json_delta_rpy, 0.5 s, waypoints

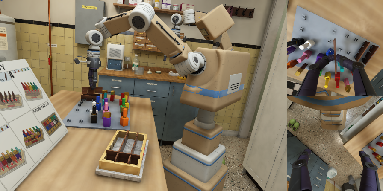R 279 51 1140, 0 0 -100, 0 100 0, 126, tips 0 -74 146, 0 74 147. L 365 573 984, 0 1 -100, 96 -28 0, 0, tips 0 8 145, 0 -6 146. Base. Camera -418 1071 1223, 64 -72 -27, -73 -68 10

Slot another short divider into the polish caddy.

{"right": {"position": {"x": 0.1, "y": 0.0, "z": 0.5}, "rotation": {"roll": 0.1, "pitch": -0.1, "yaw": 0.0}}, "left": {"position": {"x": -104.9, "y": 38.7, "z": 10.0}, "rotation": {"roll": 0.0, "pitch": 1.3, "yaw": 36.1}, "thumb": {"thumb_x": 0.0, "thumb_y": -20.2, "thumb_z": -11.4}, "index": {"index_x": 0.0, "index_y": 30.7, "index_z": -19.5}}}
